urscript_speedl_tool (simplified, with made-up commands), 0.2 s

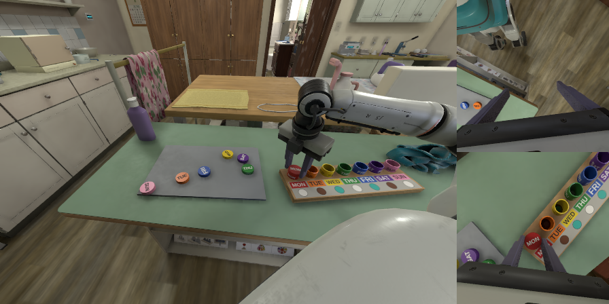R 225 372 355, 17 98 14, 61 1 -80, 44. L -392 180 39, 0 100 0, -85 0 -52, 128. Head -32 40. Camera 1363, 0 64 77, 100 0 0

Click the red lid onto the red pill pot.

right: speedl(in_tool([-0.010, 0.006, 0.024, 0.00, 0.00, 0.00]), a=5)
right: rq_move(179)
left: speedl(in_tool([0.000, 0.000, 0.000, 0.00, 0.00, 0.00]), a=5)
left: rq_move(0)
set_head([0.00, 0.00])
